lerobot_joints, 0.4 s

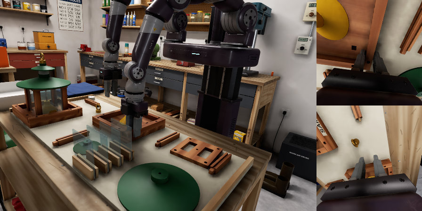R joints 2 40 39 89 1 12 -98, 420 -200 912, 0 0 -100, -100 -9 0, 27. L joints -13 56 40 65 0 20 25, 460 93 844, 0 0 -100, -21 98 0, 27. Torso joints 849. Base. Camera 810 690 1175, -58 -75 -31, -80 59 7
{"right_j1.pos": 1.9, "right_j2.pos": 39.6, "right_j3.pos": 38.9, "right_j4.pos": 88.9, "right_j5.pos": 1.2, "right_j6.pos": 12.3, "right_j7.pos": -98.4, "right_grip.pos": 29, "left_j1.pos": -13.4, "left_j2.pos": 55.6, "left_j3.pos": 40.1, "left_j4.pos": 64.6, "left_j5.pos": 0.3, "left_j6.pos": 19.8, "left_j7.pos": 25.3, "left_grip.pos": 29, "t1.pos": 849.5, "forward.pos": 0.0, "left.pos": 0.0, "turn_left.pos": 0.0}

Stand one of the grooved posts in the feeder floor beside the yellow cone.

{"right_j1.pos": 3.8, "right_j2.pos": 40.0, "right_j3.pos": 40.5, "right_j4.pos": 86.4, "right_j5.pos": -14.9, "right_j6.pos": 12.4, "right_j7.pos": -85.4, "right_grip.pos": 36, "left_j1.pos": -13.4, "left_j2.pos": 52.5, "left_j3.pos": 40.4, "left_j4.pos": 66.8, "left_j5.pos": 0.3, "left_j6.pos": 20.4, "left_j7.pos": 25.0, "left_grip.pos": 29, "t1.pos": 849.5, "forward.pos": 0.1, "left.pos": 0.1, "turn_left.pos": 0.0}
